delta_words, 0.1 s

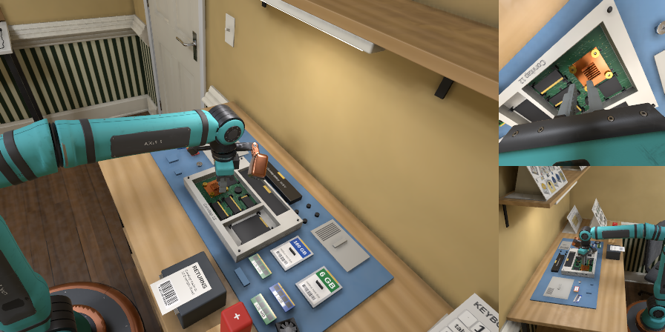R -26 677 651, 0 100 0, -17 0 98, 19. Base. Camera 743, 6 67 74, 100 -8 0

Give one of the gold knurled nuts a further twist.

R left 6 near 3 ccw 24
